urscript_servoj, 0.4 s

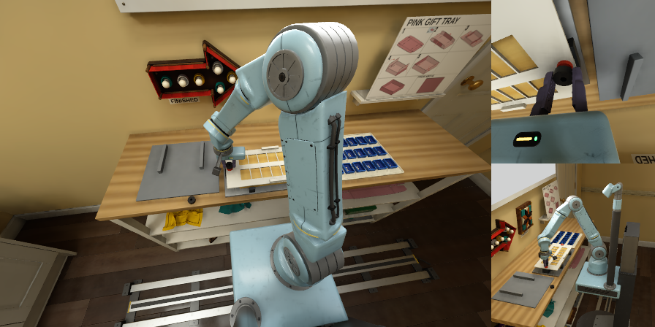R joints -15 22 19 122 -22 43 35, 411 201 80, -1 0 -100, 9 100 0, 27. Torso joints 496. Base. Camera 13 175 614, 59 -8 -80, -13 -99 0
servoj([-0.2535, 0.3891, 0.3241, 2.1377, -0.3894, 0.7508, 0.6092])
rq_move(160)
set_torso([0.496])
set_base([0.000, 0.000, 0.0000])

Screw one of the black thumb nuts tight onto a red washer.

servoj([-0.4044, 0.3848, 0.1021, 2.1192, -0.2462, 0.7434, 1.3944])
rq_move(255)
